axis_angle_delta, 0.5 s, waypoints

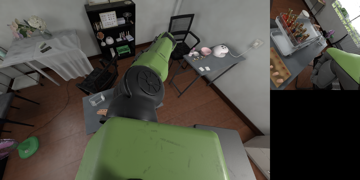R 28 -708 1044, 10 -28 -95, 72 69 -13, 0, tips 16 39 122, 17 53 122, 6 44 72, -10 40 64. Base. Head -82 60. Camera 59 -66 1662, 7 -49 -87, -99 -14 0

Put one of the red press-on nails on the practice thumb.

position: 0.0 -0.1 -0.2; rotation: -0.26 0.81 0.52 0.3; gripper: 0.7; thumb: -0.1 -0.8 0.3; index: -0.2 0.9 0.3; middle: 0.0 0.0 0.3; ring: 0.0 0.0 0.2
base: 0.0 0.0 0.0
head: 0.2 0.0
